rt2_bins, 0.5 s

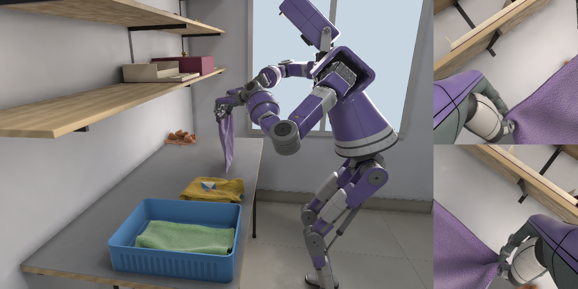R 528 -143 278, 42 11 -90, 87 24 44, 0, tips 15 41 123, 23 55 125, 7 45 62, -10 43 56. L 527 85 279, 42 -12 -90, -86 25 -44, 0, tips 15 -40 123, 17 -55 124, 6 -45 63, -10 -43 56. Base. Camera 262 1302 569, 21 -92 -32, -98 -21 -3

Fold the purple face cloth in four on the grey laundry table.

0 128 128 128 128 128 128 255 128 128 128 128 128 128 128 128 128 128 128 128 128 128 128 128 128 128 254 128 128 128 128 128 128 128 128 128 128 128 128 108 128 128
